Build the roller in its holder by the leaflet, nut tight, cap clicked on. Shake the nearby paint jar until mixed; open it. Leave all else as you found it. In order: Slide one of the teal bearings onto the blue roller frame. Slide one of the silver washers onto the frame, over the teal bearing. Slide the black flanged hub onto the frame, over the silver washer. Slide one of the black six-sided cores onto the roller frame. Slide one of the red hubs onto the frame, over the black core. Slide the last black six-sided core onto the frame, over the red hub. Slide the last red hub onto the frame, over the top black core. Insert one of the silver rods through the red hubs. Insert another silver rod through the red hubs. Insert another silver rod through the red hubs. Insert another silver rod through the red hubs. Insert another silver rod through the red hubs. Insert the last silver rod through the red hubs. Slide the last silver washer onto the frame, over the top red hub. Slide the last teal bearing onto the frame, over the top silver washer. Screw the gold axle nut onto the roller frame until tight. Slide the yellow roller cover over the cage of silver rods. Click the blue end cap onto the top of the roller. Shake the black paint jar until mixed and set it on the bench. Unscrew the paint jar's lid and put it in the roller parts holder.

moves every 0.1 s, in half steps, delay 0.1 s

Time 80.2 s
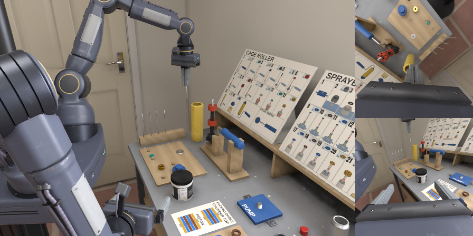C524 R478617393524526594597500475110e447526334 L510582527500600499414500551002e436497523

L552428456
L553430458
L550442460
L535462470
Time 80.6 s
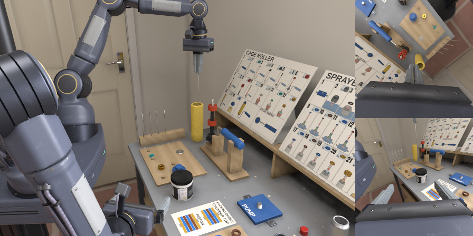C524 R478617393524526594597500475110e447526334 L522566517500600499414500551002e444500519

L515490487
L503504498
hold
hold
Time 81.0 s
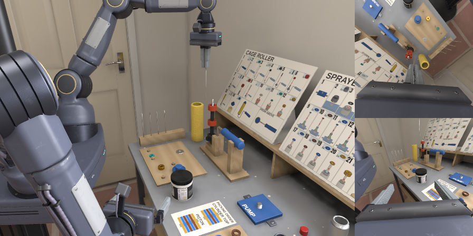C524 R478617393524526594597500475110e447526334 L527562513500600499414500551002e449502516

L497500502
hold
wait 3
L520504486
L538510474
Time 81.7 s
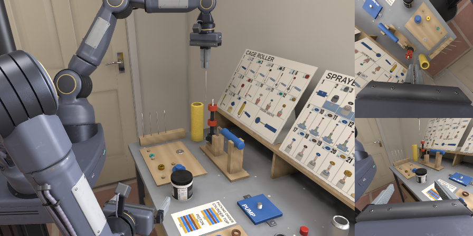C524 R478617393524526594597500475110e447526334 L528562513500600499414500551002e449502516

L528516481
L507518495499500498500
L497522502
L497530502
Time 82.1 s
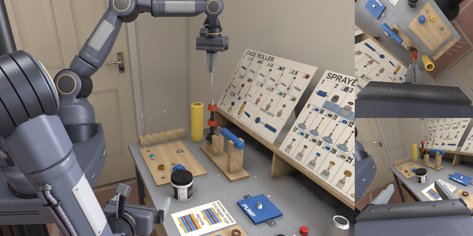C524 R478617393524526594597500475110e447526334 L533566509500600499414501551002e454505514

L498554501
L498576501
L498586501
L497586502
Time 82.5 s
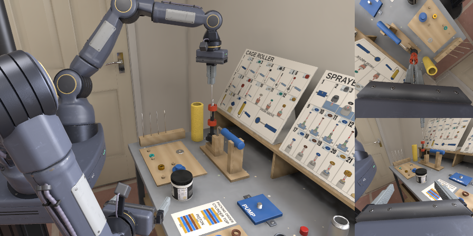C524 R478617393524526594597500475110e447526334 L533580509500600499414501551002e455506515

L497588502
L498582501
L498558501
L497534500
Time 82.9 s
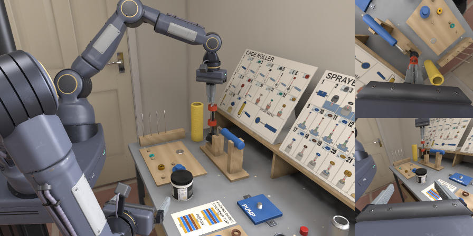C524 R478617393524526594597500475110e447526334 L533598510500600499414500551002e459510516

L497512500
L498502501
hold
hold
L498498501500500500514
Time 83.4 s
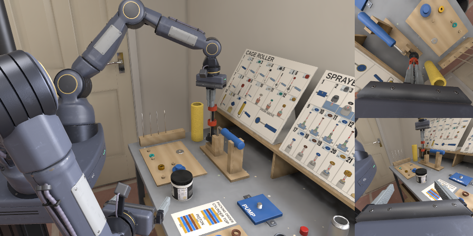C524 R478617393524526594597500475110e447526334 L533601510500600499414501551002e461511516

L498498501500500500510
hold
hold
hold
hold
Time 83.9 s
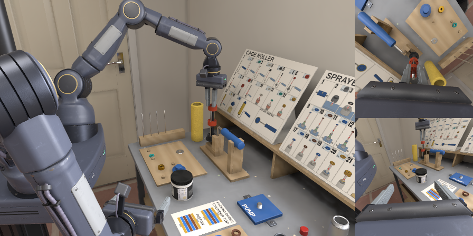C524 R478617393524526594597500475110e447526334 L533601510500600499414501551012e461511516

L496494501
L491462504500504500500
L481434511500510500500e470478513
L452452529500528500500
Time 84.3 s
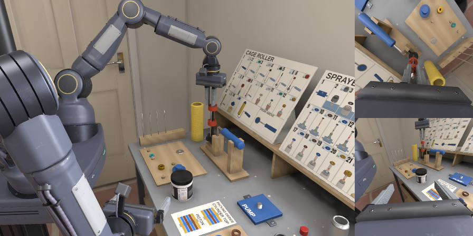C524 R478617393524526594597500475110e447526334 L532598510500600499415500552012e459510516

L421490551500548500500
L408510560500556500500
L408512557500556500506
L406512558503558500500
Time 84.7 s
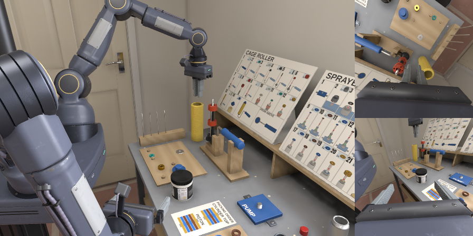C524 R478617393524526594597500475110e447526334 L518593519500600499434501575012e446503523

L408514557502558499500
L410524556500556500500
L415536552501552502500
L423548547501548502500
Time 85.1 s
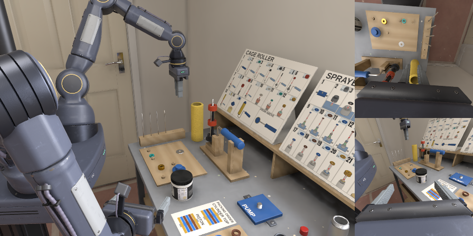C524 R478617393524526594597500475110e447526334 L498597531501600500472500596018e431498529

L435554540500540500500
L460542526500524500500
L482524510
L496510501
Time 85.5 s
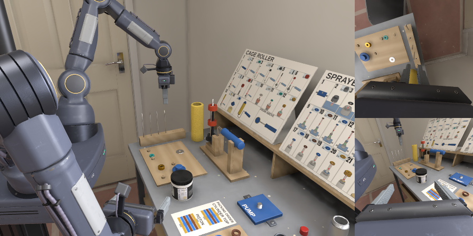C524 R478617393524526594597500475110e447526334 L485608539500600500500500600018e426498532

L497502500500500500500
hold
hold
hold
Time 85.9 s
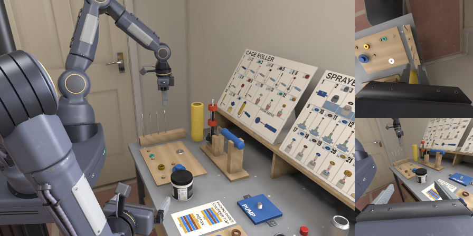C524 R478617393524526594597500475110e447526334 L485609539500600500501500600018e427498532

L499524498
L498548497500502500500
L498544497
L497528500
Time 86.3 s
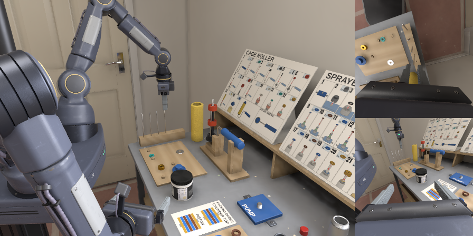C524 R478617393524526594597500475110e447526334 L485616539500600500502500600018e430500533

hold
L497502500
hold
L498500501500500500482
L498498501
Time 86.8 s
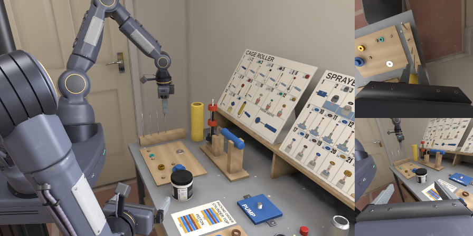C524 R478617393524526594597500475110e447526334 L485618539500600500502500600018e432501534

hold
hold
hold
hold
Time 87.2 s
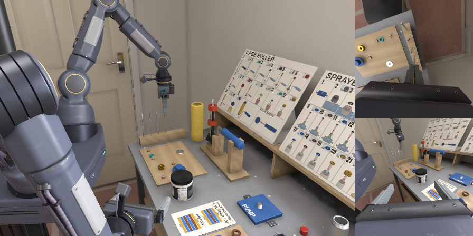C524 R478617393524526594597500475110e447526334 L485618539500600500502500600002e432501534

L499476498
L499436498
L514414495
L540418487
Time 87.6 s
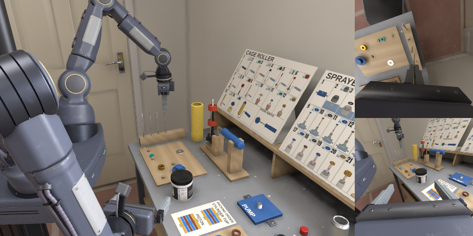C524 R478617393524526594597500475110e447526334 L485612539500600500502500600002e428499532

L563430478
L570438475
L572438474
L570438475
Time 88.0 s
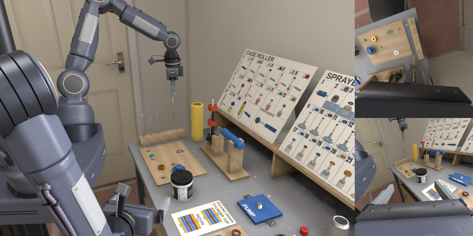C524 R478617393524526594597500475110e447526334 L497596535500600500502500600002e429498530

L572436474
L570438475
L573436476
L573436476
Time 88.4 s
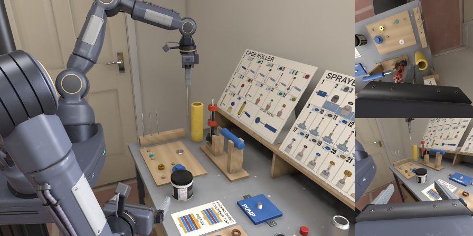C524 R478617393524526594597500475110e447526334 L513582529500600500502500600002e438500528

L572438474
L570438475
L569442476
L567450477
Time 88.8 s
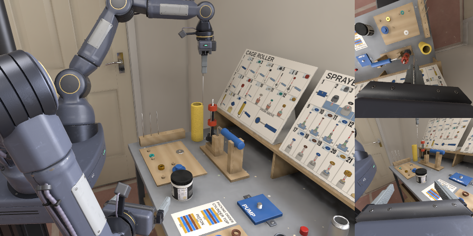C524 R478617393524526594597500475110e447526334 L529568524500600500502500600002e451506523

L549470483
L521494492
L503506500
hold
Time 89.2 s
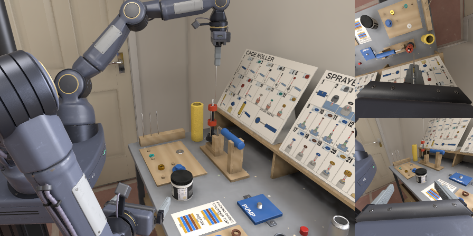C524 R478617393524526594597500475110e447526334 L540562520500600500502500600002e462513518

hold
hold
hold
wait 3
L498504477
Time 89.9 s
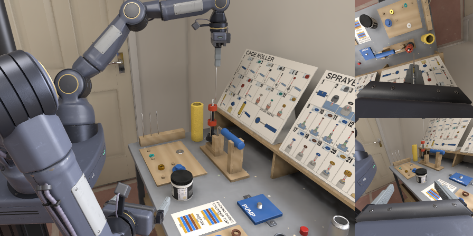C524 R478617393524526594597500475110e447526334 L540563520500600500502500600002e462513518

L496510456
L498514465
L496516488e503506505
L498522501
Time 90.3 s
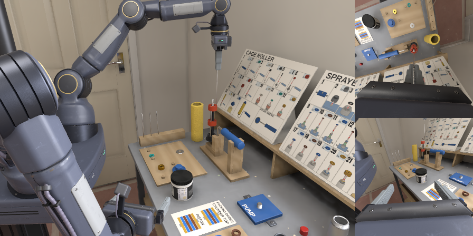C524 R478617393524526594597500475110e447526334 L540565513500600500502500600002e461512516

L498532504
L496554501
L497576502
L498586501
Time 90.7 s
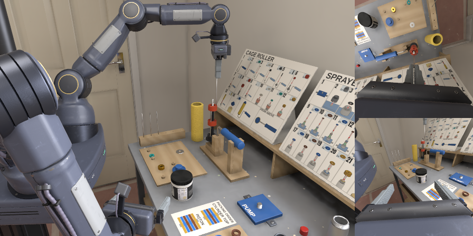C524 R478617393524526594597500475110e447526334 L540575514500600500502500600002e461513519

L498586501
L498586501
L498582501
L497562502
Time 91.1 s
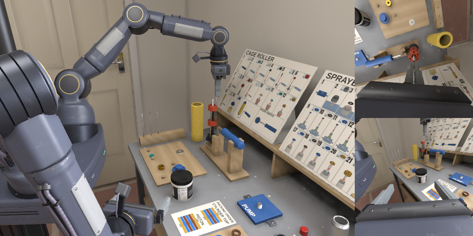C524 R478617393524526594597500475110e447526334 L540594514500600500502500600002e463516521

L496534501
L497512500
hold
hold
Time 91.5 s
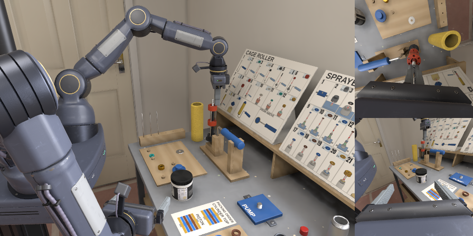C524 R478617393524526594597500475110e447526334 L540601514500600500502500600002e465519521

hold
hold
L498498501500500500514
L498498501500500500510
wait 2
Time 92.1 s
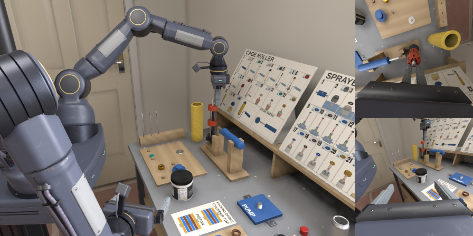C524 R478617393524526594597500475110e447526334 L540601514500600500502500600016e465519521

hold
hold
L496492501
L492460503
L482430505
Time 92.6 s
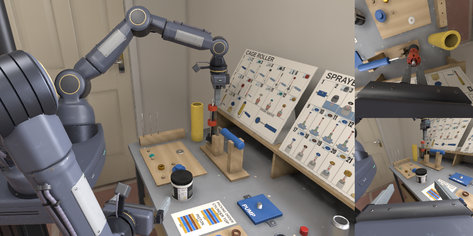C524 R478617393524526594597500475110e447526334 L540601514500600500502500600012e465518521

L450442516
L417474529
L402488537
L402488537500500500506
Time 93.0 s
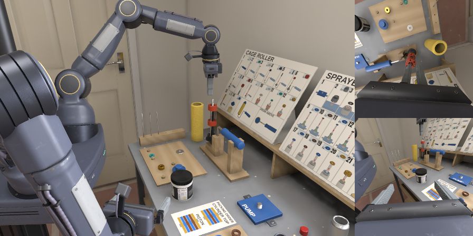C524 R478617393524526594597500475110e447526334 L530590517500600500502500600012e454509524

L400488536
L402490534
L402492534
L406496534
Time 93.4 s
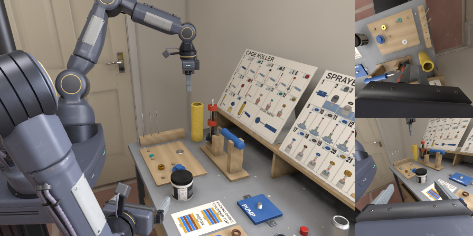C524 R478617393524526594597500475110e447526334 L509588525501600500502500600018e436499527

L410510531
L414528531
L422546528
L428560526
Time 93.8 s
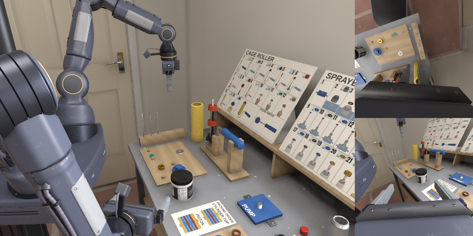C524 R478617393524526594597500475110e447526334 L489591532501600500502500600018e420494527

L436570523
L443572520
L465552512
L488524504
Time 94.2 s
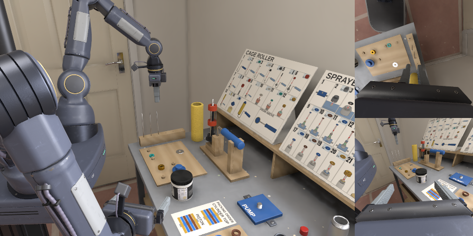C524 R478617393524526594597500475110e447526334 L475606537500600500502500600018e418494528

L496508501
hold
hold
hold
